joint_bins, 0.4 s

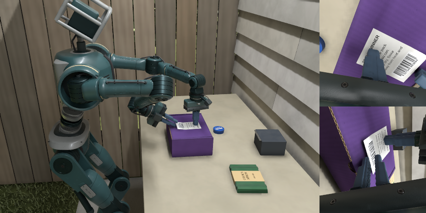R joints 95 15 -126 128 -160 95 39, 432 -54 913, 86 0 -51, 51 1 86, 10. L joints 84 -4 -89 53 85 -87 -20, 537 -49 906, 0 0 -100, -97 -24 0, 0. Torso joints 386. Base. Camera 261 -1345 1547, 7 92 -39, 100 -9 -1

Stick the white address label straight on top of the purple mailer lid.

142 83 135 137 168 155 160 24 132 139 130 159 130 122 148 0 126 128 128 128
